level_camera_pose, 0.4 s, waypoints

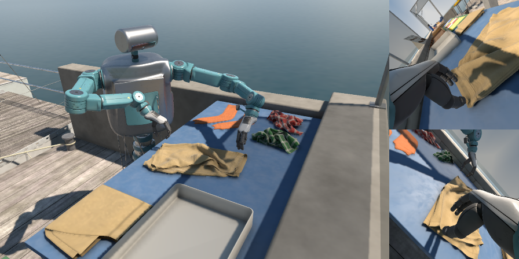R -185 669 1254, 7 100 -3, 92 -8 -37, 44, tips 15 17 124, 21 77 126, 4 76 125. L 209 669 1138, -4 100 -7, 45 8 89, 44, tips 15 -18 124, 21 -76 125, 4 -76 125. Base. Camera 752, -1 46 89, 100 3 0
R454667564507600497592492463044t500500500i500500500m500500500 L552667534496600493545508589044t500500500i500500500m500500500 B500500500

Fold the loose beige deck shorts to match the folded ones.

R454682564508600497592491463044i499501500 L552682534496600492542509590044
